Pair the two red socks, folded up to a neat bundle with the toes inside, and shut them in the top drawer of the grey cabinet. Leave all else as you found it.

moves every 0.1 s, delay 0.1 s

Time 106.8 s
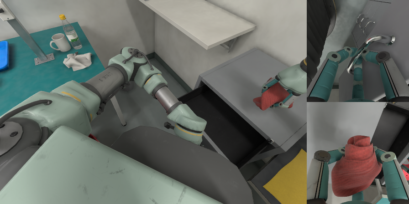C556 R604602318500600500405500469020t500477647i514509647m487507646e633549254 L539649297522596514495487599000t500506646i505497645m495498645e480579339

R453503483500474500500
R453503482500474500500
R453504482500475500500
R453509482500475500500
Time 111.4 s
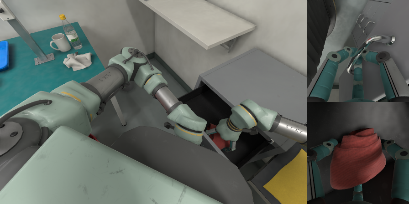C556 R576656302500600500439500421091t500445647i546527648m455526648e627582256 L539649297522596514495487599000t500506646i505497645m495498645e480579339

Rm497502499
R499498499i501500500
R499496499
R499489499
R499479499
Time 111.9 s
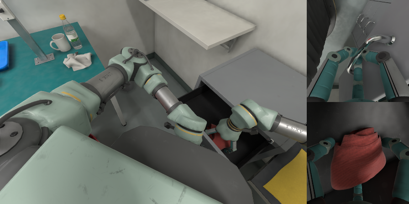C556 R576656302500600500439500421100t500442647i550529647m450529647e627582256 L539649297522596514495487599000t500506646i505497645m495498645e480579339

R499469499
R498461499
R498451499
R498441499
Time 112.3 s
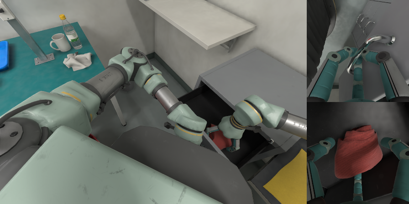C556 R576648302500600500438500421100t500442647i550529647m450529647e628577257 L539649297522596514495487599000t500506646i505497645m495498645e480579339

R499434499
R499432499
R499437499
R499446499
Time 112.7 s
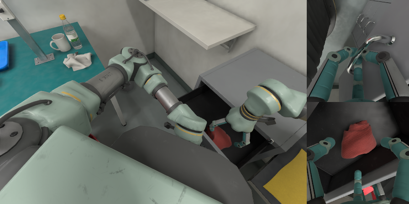C556 R576630302500600501439500421100t500442647i550529647m450529647e630567258 L539649297522596514495487599000t500506646i505497645m495498645e480579339

R499462499
hold
hold
hold
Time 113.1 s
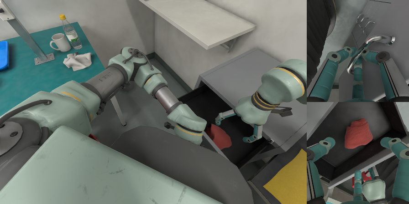C556 R576617302500600500439500421100t500442647i550529647m450529647e631558258 L539649297522596514495487599000t500506646i505497645m495498645e480579339

hold
hold
R509493493 L510498505501499499500
R521487485 L521498512501499498500
R534481477 L536497521502500496500
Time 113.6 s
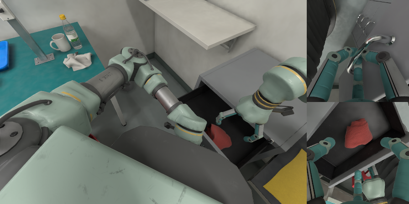C556 R576616302500600500439500421100t500442647i550529647m450529647e631558258 L540649297522596514495487599000t500506646i505497645m495498645e480579339

R543477472 L547496528503500495500
R548475470 L554495533503500495500
R550474469 L557495534503500495500
R549474469 L557495535503500495500
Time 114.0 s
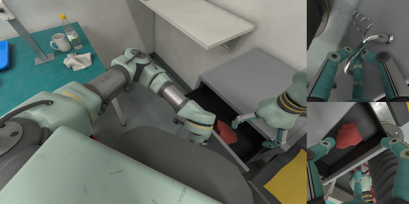C556 R586611296500600500439500421100t500442647i550529647m450529647e638553245 L549650303525596516494485599000t500506646i505497645m495497645e484579338

R547474470 L556495535503500495500
R540477473 L553495533503500495500e524499489
R532482479 L548495530503500495500t500478484i474515477m526515477e523498489
R520488486 L538495524t500484489i481512484m519510485
